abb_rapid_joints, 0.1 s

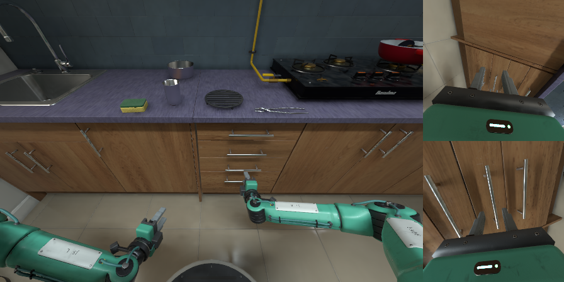R joints 46 43 -95 109 -30 -71 15, 583 -177 494, 94 0 -34, -34 -1 -94, 40. L joints 52 57 -123 138 -45 -81 19, 378 193 541, 89 -21 -40, 40 -5 91, 40. Torso joints 358. Base. Head 0 42. Camera 137 0 1156, 74 0 -67, 0 -100 0
T_ROB_R: MoveAbsJ [46.2,42.6,-95.5,109.2,-29.6,-71.4,14.6], vmax, fine, tool0;
T_ROB_R: g_MoveTo 40.0;
T_ROB_L: MoveAbsJ [51.9,56.6,-123.3,137.7,-44.8,-80.6,19.2], vmax, fine, tool0;
T_ROB_L: g_MoveTo 39.6;
Set_torso [358.2];
Set_base [0.0,0.0,0.0];
Set_head [0.0,42.0];

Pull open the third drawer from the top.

T_ROB_R: MoveAbsJ [46.4,42.2,-95.3,108.0,-29.3,-70.5,14.8], vmax, fine, tool0;
T_ROB_R: g_MoveTo 37.0;
T_ROB_L: MoveAbsJ [51.8,56.6,-123.3,137.8,-44.8,-80.7,19.2], vmax, fine, tool0;
Set_base [0.0,0.1,0.0];
